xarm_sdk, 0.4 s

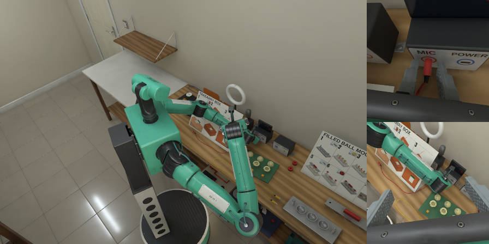R 436 -188 1326, 45 68 -58, 89 -36 28, 110. L 744 9 868, 64 40 -66, 30 -92 -26, 28. Base. Camera -69 -954 2247, 21 69 -69, 91 -40 -12
right.set_servo_cartesian([435.5, -188.0, 1326.3, 154.4, -50.2, 88.1])
right.set_gripper_position(850)
left.set_servo_cartesian([744.1, 9.5, 867.5, -158.6, -44.9, 2.9])
left.set_gripper_position(214)
base.move(0.0, 0.0, 0.0)

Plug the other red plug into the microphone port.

right.set_servo_cartesian([435.6, -188.0, 1326.2, 154.2, -50.1, 88.2])
left.set_servo_cartesian([709.2, -19.1, 911.2, -163.3, -46.0, 3.8])
base.move(-0.1, 0.0, 0.0)
